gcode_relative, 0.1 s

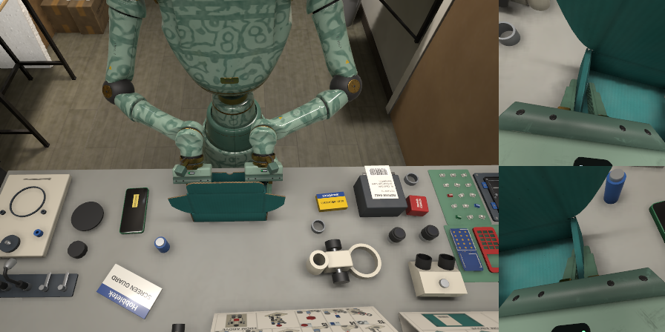R 516 -115 810, 66 -1 -75, 0 -100 2, 8. L 515 95 809, 67 -1 -75, 1 -100 3, 20. Base. Camera 923 43 1683, -52 1 -85, 3 100 0

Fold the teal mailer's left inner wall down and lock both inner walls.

T1 G91 G1 X0.0 Y0.0 Z0.0 A0.0 B0.0 C0.0 S4.7
T2 G91 G1 X0.2 Y0.2 Z1.8 A0.0 B0.0 C-0.1 S20.2
